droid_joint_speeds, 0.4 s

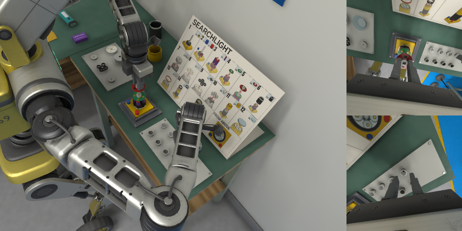R joints 94 70 -105 118 -95 79 -115, 373 -293 48, 0 0 -100, -28 -96 0, 30. L joints 103 8 -93 106 -78 85 -77, 326 -44 146, 0 0 -100, 11 -99 0, 17. Torso joints 357. Base. Camera 89 -610 860, 32 46 -83, 87 -49 6

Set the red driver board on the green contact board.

[0.00, 0.00, 0.00, 0.00, 0.00, 0.00, 0.00, 0.73, -0.03, 0.00, -0.03, 0.01, -0.03, -0.03, 0.03, 0.89, 0.000, 0.000, 0.000, 0.000]
